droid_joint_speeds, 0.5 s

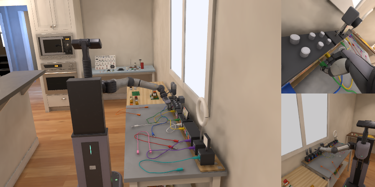R joints 86 27 -74 72 53 -55 89, 204 -665 856, 5 -22 -98, -98 -21 0, 8, tips 15 30 105, 16 52 106, 3 49 105, -10 43 101. Torso joints 753. Base. Camera -1661 -332 1582, 96 -4 -29, -5 -100 -4

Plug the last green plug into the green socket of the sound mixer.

[-0.04, 0.11, 0.00, -0.19, -0.02, -0.07, 0.06, 1.00, 0.002, 0.012, -0.008, -0.001, -0.008, -0.003, 0.001, -0.003, -0.001, 0.000, 0.000, 0.000, 0.000, 0.000, 0.000, 0.000]
